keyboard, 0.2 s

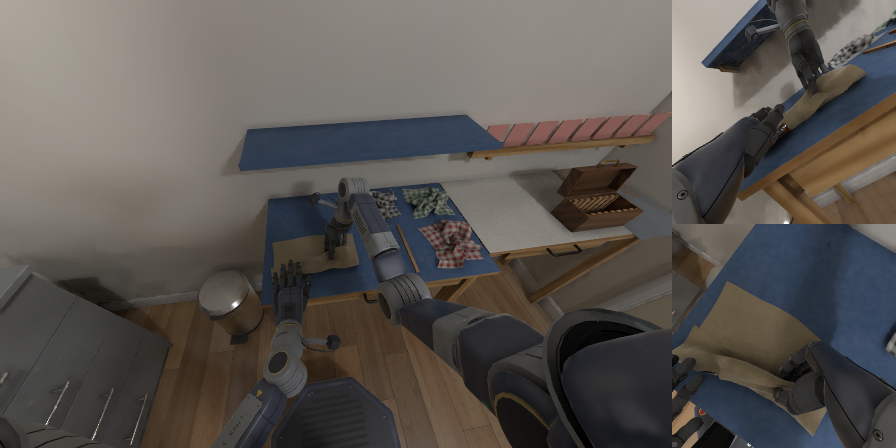R -19 613 406, -12 71 -70, -24 66 71, 6, tips 15 35 124, 21 57 125, 4 56 125, -13 65 122, -28 53 109. L -112 646 273, -7 87 49, 13 50 -86, 29, tips 56 -104 74, 27 -143 97, 4 -153 102, -18 -144 98, -40 -123 85. Base. Head -9 49. Camera 1443, 0 75 66, 100 0 0

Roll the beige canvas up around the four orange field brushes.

R> x1 L> d1 f10 w1
